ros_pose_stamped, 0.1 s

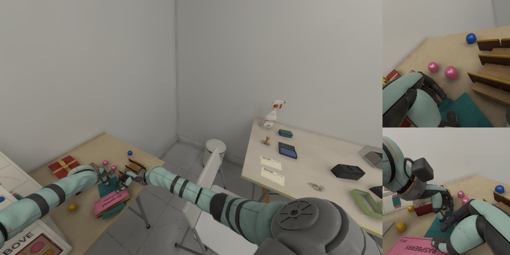R 548 36 44, -7 89 -46, 100 8 0, 6, tips 15 26 105, 13 53 105, 5 36 63. L 641 72 8, -2 -22 -98, -100 -8 4, 13, tips 14 -21 91, 14 -57 91, 5 -36 63. Base. Camera 119 -49 616, 67 -47 -58, -54 -84 5
right_pose: {position: {x: 0.5484, y: 0.0357, z: 0.0443}, orientation: {x: -0.580, y: -0.627, z: -0.352, w: 0.383}}
right_gripper: {position: 0.0062}
right_thumb: {thumb_x: 0.0149, thumb_y: 0.0257, thumb_z: 0.1045}
right_index: {index_x: 0.0132, index_y: 0.0527, index_z: 0.1054}
right_middle: {middle_x: 0.0052, middle_y: 0.0364, middle_z: 0.0628}
left_pose: {position: {x: 0.6413, y: 0.0724, z: 0.0078}, orientation: {x: 0.733, y: -0.671, z: 0.066, w: 0.089}}
left_gripper: {position: 0.0128}
left_thumb: {thumb_x: 0.0138, thumb_y: -0.0210, thumb_z: 0.0907}
left_index: {index_x: 0.0143, index_y: -0.0566, index_z: 0.0915}
left_middle: {middle_x: 0.0054, middle_y: -0.0363, middle_z: 0.0627}
base: {forward: 0.0000, left: 0.0000, turn_left: 0.000}

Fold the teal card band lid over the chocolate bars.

right_pose: {position: {x: 0.5480, y: 0.0356, z: 0.0381}, orientation: {x: -0.581, y: -0.630, z: -0.349, w: 0.378}}
right_gripper: {position: 0.0083}
right_thumb: {thumb_x: -0.0021, thumb_y: 0.0237, thumb_z: 0.1025}
right_index: {index_x: 0.0132, index_y: 0.0531, index_z: 0.1054}
right_middle: {middle_x: 0.0052, middle_y: 0.0363, middle_z: 0.0629}
left_pose: {position: {x: 0.6399, y: 0.0728, z: 0.0035}, orientation: {x: 0.730, y: -0.673, z: 0.109, w: 0.052}}
left_gripper: {position: 0.0125}
left_thumb: {thumb_x: 0.0137, thumb_y: -0.0205, thumb_z: 0.0906}
left_index: {index_x: 0.0146, index_y: -0.0550, index_z: 0.0909}
left_middle: {middle_x: 0.0054, middle_y: -0.0363, middle_z: 0.0630}
